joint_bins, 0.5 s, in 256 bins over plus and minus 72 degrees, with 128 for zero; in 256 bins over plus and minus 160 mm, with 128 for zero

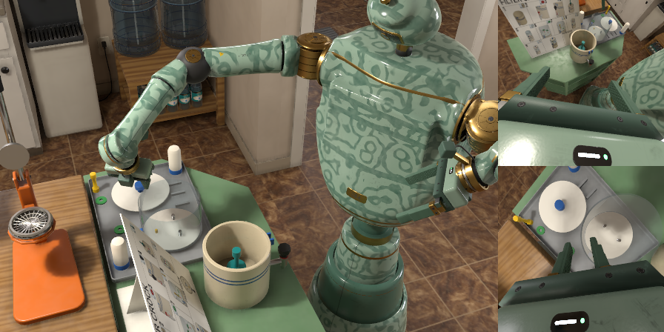R joints 96 45 -120 57 136 -112 18, 474 -476 179, -37 -21 -91, -47 88 -1, 34. L joints 58 78 -25 135 -86 82 -35, 333 200 440, 26 -70 -66, -94 -35 0, 110. Torso joints 444. Base. Camera 1227 512 1266, -59 -48 -65, -64 77 2

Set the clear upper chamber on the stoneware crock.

115 127 131 123 119 141 120 79 128 128 128 128 128 128 128 255 128 128 128 128
